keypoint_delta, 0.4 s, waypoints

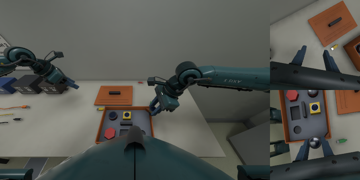R 84 358 224, -38 92 -4, -9 0 100, 33. L -333 330 364, 31 90 30, 72 -1 -69, 49. Base. Head 0 46. Camera 495, 0 72 70, 100 0 0

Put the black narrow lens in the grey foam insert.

R456516438502498496491497472 E501499
